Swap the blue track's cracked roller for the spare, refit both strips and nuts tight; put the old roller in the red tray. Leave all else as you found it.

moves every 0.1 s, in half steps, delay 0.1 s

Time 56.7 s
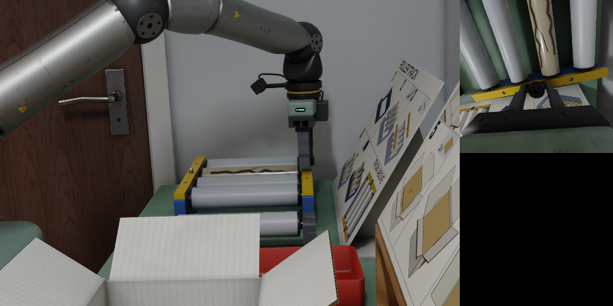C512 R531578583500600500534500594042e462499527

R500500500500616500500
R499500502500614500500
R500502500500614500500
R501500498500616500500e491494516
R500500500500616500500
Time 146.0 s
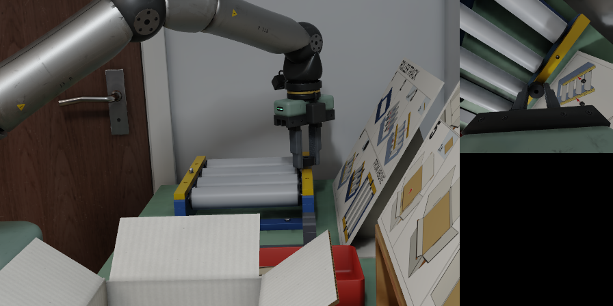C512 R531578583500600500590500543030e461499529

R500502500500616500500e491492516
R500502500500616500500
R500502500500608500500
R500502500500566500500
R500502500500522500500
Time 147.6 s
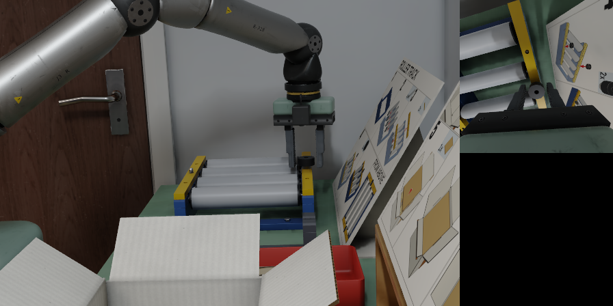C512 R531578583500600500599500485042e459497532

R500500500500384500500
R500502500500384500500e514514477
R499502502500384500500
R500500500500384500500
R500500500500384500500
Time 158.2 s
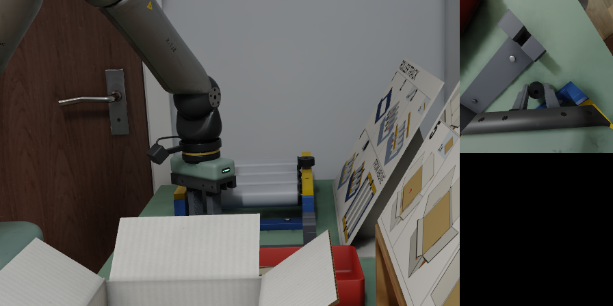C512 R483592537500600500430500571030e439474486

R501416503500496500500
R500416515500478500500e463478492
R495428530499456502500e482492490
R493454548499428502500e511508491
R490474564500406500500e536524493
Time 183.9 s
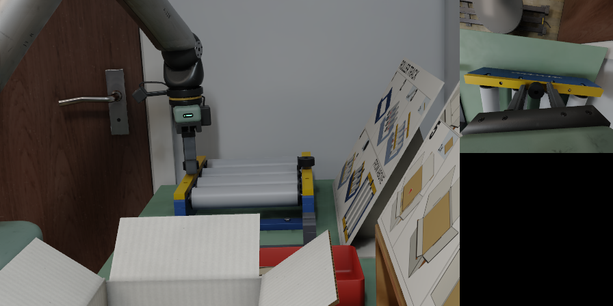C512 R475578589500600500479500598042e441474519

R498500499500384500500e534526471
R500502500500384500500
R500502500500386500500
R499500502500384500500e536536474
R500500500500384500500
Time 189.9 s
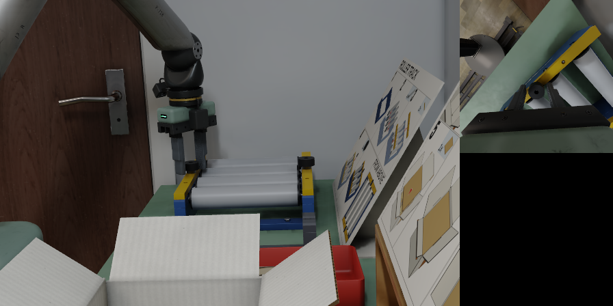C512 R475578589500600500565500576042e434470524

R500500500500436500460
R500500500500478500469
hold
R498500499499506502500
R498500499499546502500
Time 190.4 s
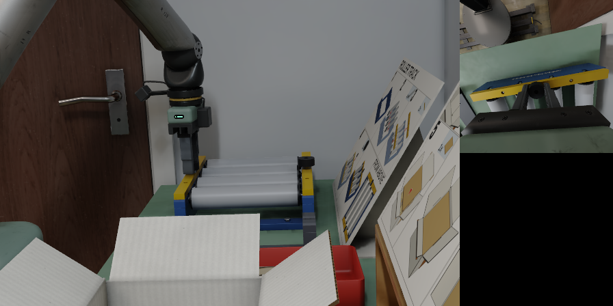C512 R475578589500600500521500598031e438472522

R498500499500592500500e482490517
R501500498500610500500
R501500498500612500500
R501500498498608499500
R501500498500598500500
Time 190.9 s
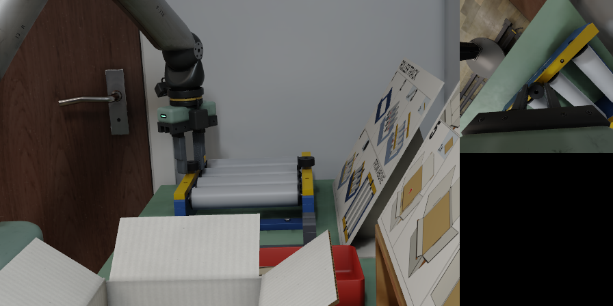C512 R475579589500600500582500557031e433470526

R501500498500584500500
R498500499500570500500e491496510
R500500500500558500500
R501500498500550500500
R498500499500544500500
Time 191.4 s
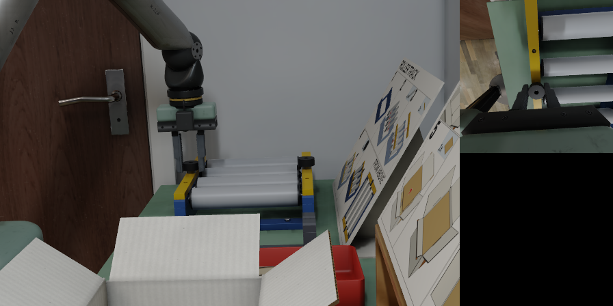C512 R475579589500600500599500487031e429468530

R500500500500536500500
R500500500500520500500
hold
R500500500500502500500
hold
R500500500500502500515
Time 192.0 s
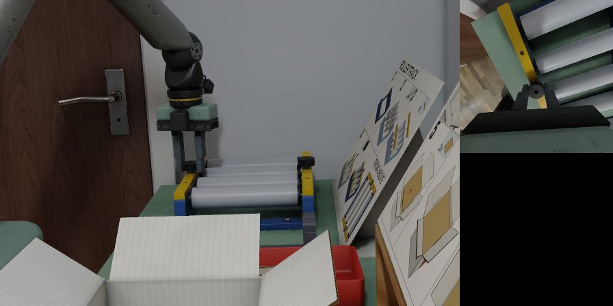C512 R475579589500600500593500463030e428468532

hold
hold
hold
R500494500
R500468500
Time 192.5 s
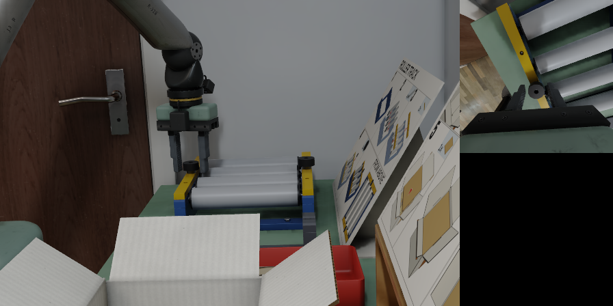C512 R475578588500600500593500462045e428468532

R501438498500496500500
R502418486500482500500
R507410471500464500540
R517416447500434500540
R520430429497410501540
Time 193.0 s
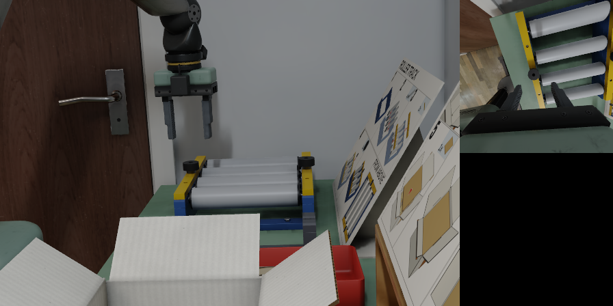C512 R476559584501600501599500483076e420463526

R519450433497416501525
R514466450500436500500
R508482473500466500500
hold
hold
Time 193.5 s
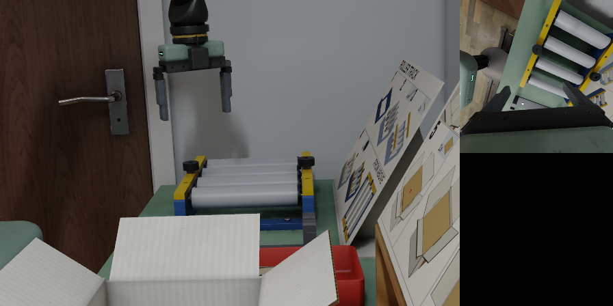C512 R480548571500600500592500539110e414459517

hold
hold
hold
hold
hold
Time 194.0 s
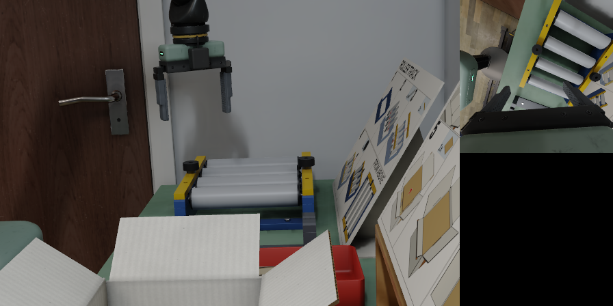C512 R480548571500600500592500539110e414459517

hold
hold
hold
hold
hold
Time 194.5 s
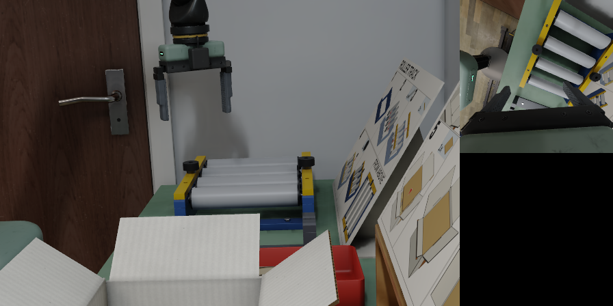C512 R480548571500600500592500539110e414459517

done
